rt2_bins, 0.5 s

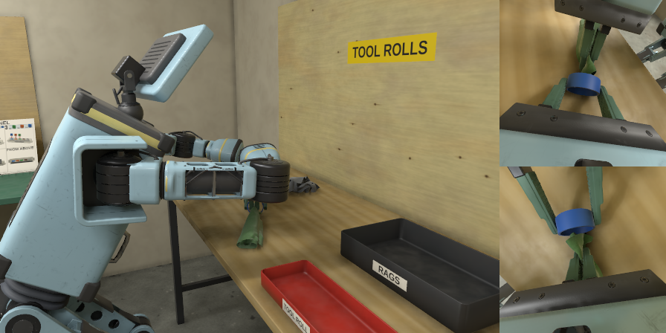R 513 34 30, 13 26 -96, 89 -45 -1, 4. L 541 88 32, -37 -71 -59, -89 46 0, 57. Base. Camera 11 -1136 501, 37 90 -24, 92 -39 -2

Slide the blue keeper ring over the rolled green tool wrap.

0 128 127 128 131 126 128 246 125 123 128 123 129 128 136 128 128 128
